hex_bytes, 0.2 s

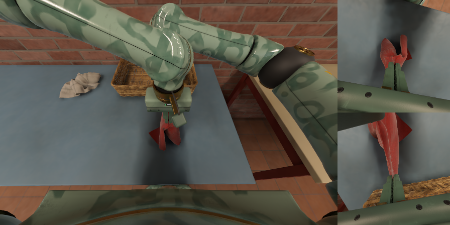R -2 321 319, 0 100 -1, -100 0 -2, 2. L -1 320 190, 0 100 -1, -100 0 0, 2. Base. Head 0 56. Camera 497, 0 83 56, 100 0 0

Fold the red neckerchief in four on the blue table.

8008027E1800800800FAE7F88037EF800800800F91800800800800800
